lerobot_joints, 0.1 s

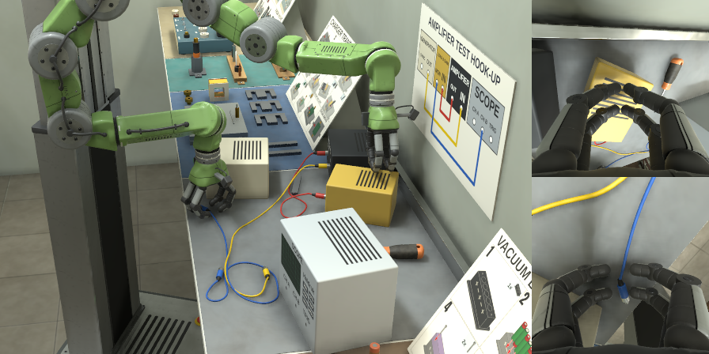R joints -28 -42 34 100 143 112 -62, 264 -101 7, 0 0 -100, -60 -80 0, 23, tips 18 -19 131, 18 19 131, -18 20 131, -18 -20 131. L joints -11 39 14 43 161 104 -89, 667 21 126, 11 -27 -96, 36 -89 29, 2, tips 18 11 144, 18 -7 145, -18 -8 144, -18 9 144. Torso joints 794. Base. Camera 806 -1637 1014, -22 84 -49, 97 25 0
{"right_j1.pos": -28.0, "right_j2.pos": -42.1, "right_j3.pos": 34.5, "right_j4.pos": 99.5, "right_j5.pos": 143.3, "right_j6.pos": 112.3, "right_j7.pos": -61.9, "right_grip.pos": 18, "right_thumb_x.pos": 18.2, "right_thumb_y.pos": -19.5, "right_thumb_z.pos": 130.9, "right_index_x.pos": 18.4, "right_index_y.pos": 19.3, "right_index_z.pos": 130.7, "right_middle_x.pos": -18.4, "right_middle_y.pos": 19.9, "right_middle_z.pos": 130.9, "right_ring_x.pos": -18.4, "right_ring_y.pos": -19.5, "right_ring_z.pos": 130.6, "left_j1.pos": -11.1, "left_j2.pos": 38.7, "left_j3.pos": 13.8, "left_j4.pos": 42.8, "left_j5.pos": 161.4, "left_j6.pos": 103.8, "left_j7.pos": -89.4, "left_grip.pos": 1, "left_thumb_x.pos": 18.5, "left_thumb_y.pos": 11.0, "left_thumb_z.pos": 144.0, "left_index_x.pos": 18.4, "left_index_y.pos": -6.9, "left_index_z.pos": 144.8, "left_middle_x.pos": -18.4, "left_middle_y.pos": -8.0, "left_middle_z.pos": 144.2, "left_ring_x.pos": -18.4, "left_ring_y.pos": 9.1, "left_ring_z.pos": 144.4, "t1.pos": 794.5, "forward.pos": 0.0, "left.pos": 0.0, "turn_left.pos": 0.0}

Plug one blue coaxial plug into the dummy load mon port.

{"right_j1.pos": -28.1, "right_j2.pos": -41.4, "right_j3.pos": 33.6, "right_j4.pos": 98.6, "right_j5.pos": 144.1, "right_j6.pos": 110.8, "right_j7.pos": -61.5, "right_grip.pos": 18, "right_thumb_x.pos": 18.2, "right_thumb_y.pos": -19.8, "right_thumb_z.pos": 130.7, "right_index_x.pos": 18.4, "right_index_y.pos": 19.2, "right_index_z.pos": 130.8, "right_middle_x.pos": -18.4, "right_middle_y.pos": 20.0, "right_middle_z.pos": 130.8, "right_ring_x.pos": -18.4, "right_ring_y.pos": -19.5, "right_ring_z.pos": 130.9, "left_j1.pos": -11.1, "left_j2.pos": 38.8, "left_j3.pos": 13.7, "left_j4.pos": 42.8, "left_j5.pos": 161.4, "left_j6.pos": 103.8, "left_j7.pos": -89.4, "left_grip.pos": 0, "left_thumb_x.pos": 18.5, "left_thumb_y.pos": -13.5, "left_thumb_z.pos": 129.8, "left_index_x.pos": 18.4, "left_index_y.pos": 25.6, "left_index_z.pos": 121.6, "left_middle_x.pos": -18.4, "left_middle_y.pos": 24.5, "left_middle_z.pos": 121.6, "left_ring_x.pos": -18.4, "left_ring_y.pos": -23.4, "left_ring_z.pos": 121.7, "t1.pos": 794.5, "forward.pos": 0.1, "left.pos": 0.0, "turn_left.pos": 0.0}
